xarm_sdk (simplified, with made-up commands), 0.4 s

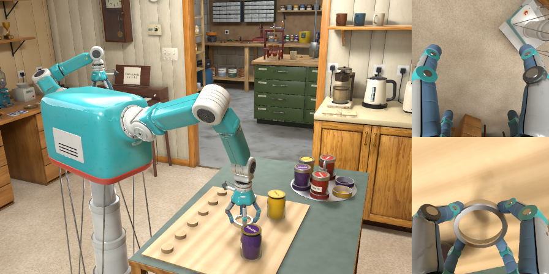R 180 -582 898, 0 0 -100, 64 -77 0, 64, tips 0 -38 123, 39 0 123, 0 39 123, -39 0 123. L 346 440 1198, 0 0 -100, 0 -100 0, 126, tips 0 73 123, 73 0 123, 0 -73 123, -73 0 123. Base. Camera -842 -1293 1645, 72 62 -33, 64 -76 -3
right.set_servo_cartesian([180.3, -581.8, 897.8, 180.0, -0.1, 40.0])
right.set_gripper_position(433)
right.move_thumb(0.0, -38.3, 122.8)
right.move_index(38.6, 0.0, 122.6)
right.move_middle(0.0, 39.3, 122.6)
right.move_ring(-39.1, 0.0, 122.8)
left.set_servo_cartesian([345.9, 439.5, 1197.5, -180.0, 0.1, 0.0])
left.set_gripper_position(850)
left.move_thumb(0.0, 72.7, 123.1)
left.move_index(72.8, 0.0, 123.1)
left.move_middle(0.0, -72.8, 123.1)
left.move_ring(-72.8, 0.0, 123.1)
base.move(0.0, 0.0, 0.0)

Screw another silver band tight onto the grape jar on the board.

right.set_servo_cartesian([158.3, -603.4, 976.4, 179.8, 0.0, 34.0])
right.set_gripper_position(332)
right.move_thumb(0.0, -8.9, 111.5)
right.move_index(-1.0, 0.0, 104.4)
right.move_middle(0.0, -1.6, 104.1)
right.move_ring(1.6, 0.0, 104.4)
left.set_servo_cartesian([345.7, 439.7, 1197.5, -180.0, 0.0, 0.0])
